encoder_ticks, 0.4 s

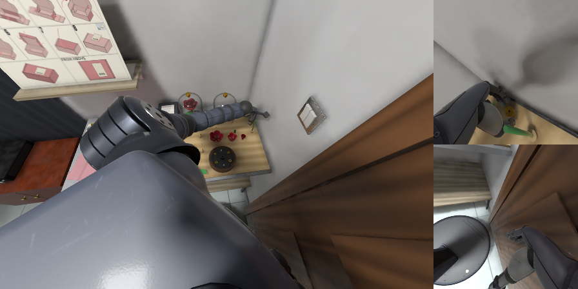R joints -46 5 -9 126 0 -68 3, 153 -164 807, -43 0 -90, 89 15 -43, 96, tips 15 -12 123, 21 106 124, 4 106 125, -13 107 122, -28 104 102. L joints 25 32 -30 69 17 -49 49, 616 355 836, 5 -11 -99, -90 -43 0, 32, tips 15 -24 124, 24 -70 125, 6 -71 125, -10 -41 66, -21 -39 60. Torso joints 843. Base. Head 51 60. Camera 92 52 1537, 31 38 -87, 77 -63 0
1529,2110,1941,3481,2052,1272,2081,96,15,-12,123,21,106,124,4,106,125,-13,107,122,-28,104,102,2329,2416,1711,2833,2245,1495,2607,32,15,-24,124,24,-70,125,6,-71,125,-10,-41,66,-21,-39,60,843,0,0,2048,2625,2733

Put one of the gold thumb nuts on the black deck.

1529,2110,1941,3481,2052,1272,2081,96,15,-12,123,21,106,124,4,106,125,-13,107,122,-28,104,102,2329,2405,1709,2806,2237,1518,2606,32,15,-24,124,24,-70,125,6,-71,125,-10,-41,66,-21,-39,60,843,0,0,2048,2624,2733
